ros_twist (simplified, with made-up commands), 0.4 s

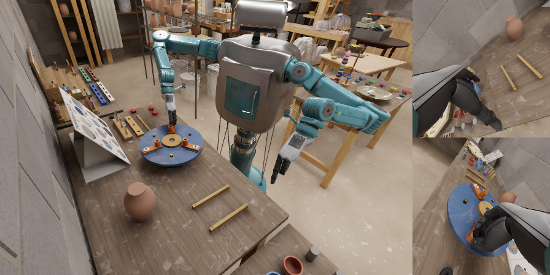R 434 -198 119, 0 -1 -100, 63 77 0, 22, tips 14 27 124, 24 62 125, 7 66 127. L 474 388 212, 0 -1 -100, -100 -1 0, 72, tips 15 12 123, 16 -106 124, 6 -44 74. Base. Camera 1003 504 706, -61 -51 -61, -66 75 3

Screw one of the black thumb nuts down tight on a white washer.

right_twist: {linear: {x: 0.001, y: -0.002, z: 0.001}, angular: {x: 0.01, y: -0.03, z: -1.50}}
right_gripper: {position: 0.006}
right_thumb: {thumb_x: 0.000, thumb_y: 0.000, thumb_z: 0.000}
right_index: {index_x: 0.000, index_y: 0.000, index_z: 0.000}
right_middle: {middle_x: 0.000, middle_y: -0.003, middle_z: -0.004}
left_twist: {linear: {x: 0.000, y: 0.000, z: 0.000}, angular: {x: 0.00, y: 0.00, z: 0.00}}
left_gripper: {position: 0.072}
left_thumb: {thumb_x: 0.000, thumb_y: 0.000, thumb_z: 0.000}
left_index: {index_x: 0.000, index_y: 0.000, index_z: 0.000}
left_middle: {middle_x: 0.000, middle_y: 0.000, middle_z: 0.000}
cmd_vel: {linear: {x: 0.000, y: 0.000}, angular: {z: 0.000}}
